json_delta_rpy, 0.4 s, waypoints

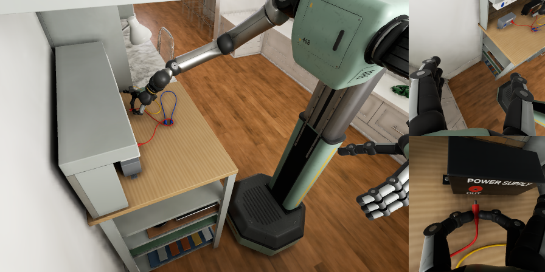R 715 -446 28, 65 -20 -73, 1 -96 27, 6, tips 0 -14 129, 23 103 128, 0 10 131, -23 103 128. L 386 403 414, 65 -34 -68, -56 -82 -13, 126, tips 0 76 145, 23 -74 147, 0 -74 147, -23 -74 147. Base. Camera 788 517 783, -32 -63 -71, -91 41 5

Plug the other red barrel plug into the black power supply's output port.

{"right": {"position": {"x": 2.7, "y": 0.1, "z": 1.9}, "grip": 0.00, "thumb": {"thumb_x": 0.0, "thumb_y": 18.1, "thumb_z": -13.6}, "index": {"index_x": 0.0, "index_y": 0.3, "index_z": -0.2}, "middle": {"middle_x": 0.0, "middle_y": -28.4, "middle_z": -23.5}, "ring": {"ring_x": 0.0, "ring_y": -0.1, "ring_z": 0.1}}, "left": {"position": {"x": 0.4, "y": 0.1, "z": -0.1}}, "base": {"forward": 0.1, "left": 0.0, "turn_left": 0.0}}
